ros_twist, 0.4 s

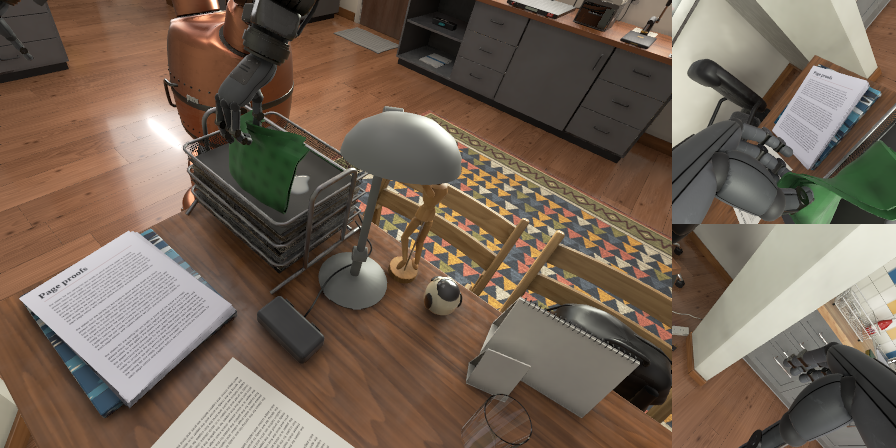R 598 68 1035, 0 0 -100, 100 0 0, 81, tips 13 -10 103, 18 89 104, 3 90 105, -11 90 102. L 416 612 1086, -17 0 -99, -99 0 17, 25, tips 12 -18 105, 17 -67 106, 3 -45 107, -10 -53 102. Camera 733 1039 1414, -58 -41 -70, -67 73 12

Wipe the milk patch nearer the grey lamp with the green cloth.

right_twist: {linear: {x: 0.000, y: 0.000, z: 0.000}, angular: {x: 0.00, y: 0.00, z: 0.00}}
right_gripper: {position: 0.081}
right_thumb: {thumb_x: 0.000, thumb_y: 0.000, thumb_z: 0.000}
right_index: {index_x: 0.000, index_y: 0.000, index_z: 0.000}
right_middle: {middle_x: 0.000, middle_y: 0.000, middle_z: 0.000}
right_ring: {ring_x: 0.000, ring_y: 0.000, ring_z: 0.000}
left_twist: {linear: {x: 0.106, y: 0.000, z: -0.029}, angular: {x: 0.00, y: 0.00, z: 0.00}}
left_gripper: {position: 0.010}
left_thumb: {thumb_x: 0.000, thumb_y: 0.000, thumb_z: 0.000}
left_index: {index_x: 0.000, index_y: 0.000, index_z: 0.000}
left_middle: {middle_x: 0.000, middle_y: 0.000, middle_z: 0.000}
left_ring: {ring_x: 0.000, ring_y: 0.000, ring_z: 0.000}
